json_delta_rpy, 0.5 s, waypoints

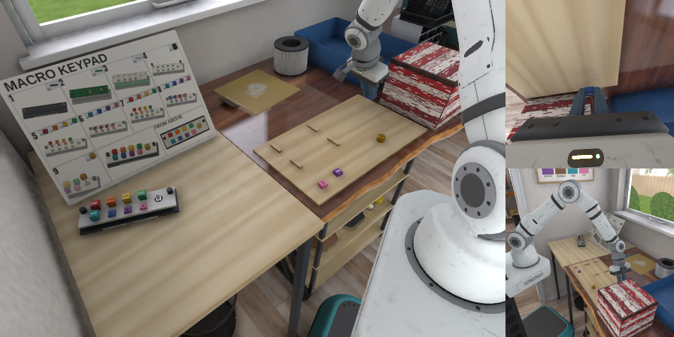R 325 -537 57, -18 -35 -92, 88 -48 1, 17. Base. Camera 202 366 577, 37 -61 -70, -87 -49 -4

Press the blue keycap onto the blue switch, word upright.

{"arm": {"position": {"x": 90.0, "y": 165.1, "z": 16.5}, "rotation": {"roll": 0.0, "pitch": 0.3, "yaw": 18.2}, "grip": 0.00}, "base": {"forward": 0.1, "left": 0.0, "turn_left": 0.0}}
